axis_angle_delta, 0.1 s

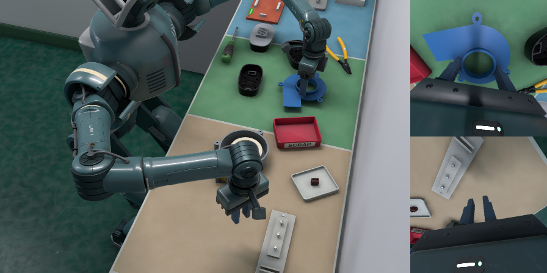R 491 -310 113, 0 -1 -100, -53 -85 1, 20. L 478 270 40, 0 0 -100, 3 100 0, 74. Base. Camera 685 -856 1062, -30 58 -76, 90 44 -2

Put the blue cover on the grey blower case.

right position: 0.0 0.0 0.0
left position: -0.3 -1.4 4.2; gripper: 7.0
base: 0.0 0.0 0.0
